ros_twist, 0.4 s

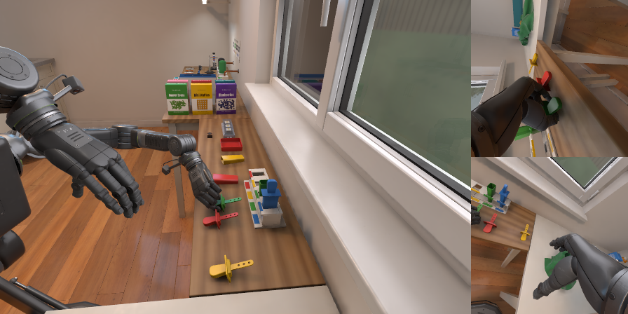R 434 47 262, 0 0 -100, 100 0 0, 96, tips 15 -12 123, 21 106 124, 4 106 125, -13 107 122, -28 104 102. L 544 358 18, 63 16 -76, -24 97 0, 17, tips 15 -24 124, 16 -69 125, 6 -43 74, -10 -40 65, -21 -39 59. Camera 723 -244 539, -17 86 -49, 98 21 2

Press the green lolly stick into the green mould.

right_twist: {linear: {x: 0.000, y: 0.000, z: 0.000}, angular: {x: 0.00, y: 0.00, z: 0.00}}
right_gripper: {position: 0.096}
right_thumb: {thumb_x: 0.000, thumb_y: 0.000, thumb_z: 0.000}
right_index: {index_x: 0.000, index_y: 0.000, index_z: 0.000}
right_middle: {middle_x: 0.000, middle_y: 0.000, middle_z: 0.000}
right_ring: {ring_x: 0.000, ring_y: 0.000, ring_z: 0.000}
right_little: {little_x: 0.000, little_y: 0.000, little_z: 0.000}
left_twist: {linear: {x: 0.000, y: 0.000, z: 0.000}, angular: {x: 0.00, y: 0.00, z: 0.00}}
left_gripper: {position: 0.008}
left_thumb: {thumb_x: -0.001, thumb_y: -0.008, thumb_z: 0.000}
left_index: {index_x: 0.001, index_y: 0.008, index_z: -0.001}
left_middle: {middle_x: 0.002, middle_y: 0.000, middle_z: -0.003}
left_ring: {ring_x: 0.000, ring_y: 0.000, ring_z: 0.000}
left_little: {little_x: 0.001, little_y: 0.000, little_z: 0.000}
